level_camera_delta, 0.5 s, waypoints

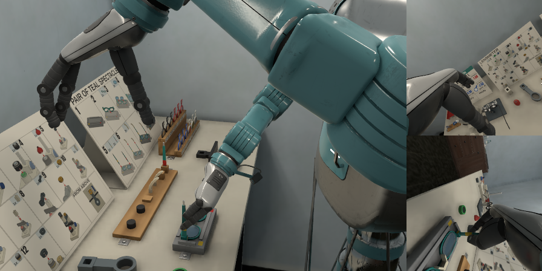R -34 531 723, -58 81 4, -22 -12 -97, 0, tips 13 40 123, 16 60 126, 7 45 63. L -130 184 476, 0 100 0, 100 0 -3, 96, tips 15 12 123, 21 -106 124, 4 -106 125. Base. Camera 1361, 0 41 91, 100 -1 0

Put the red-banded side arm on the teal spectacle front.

R503497499500500500506t502492501i500503499m500499510 L500500500 B500500500
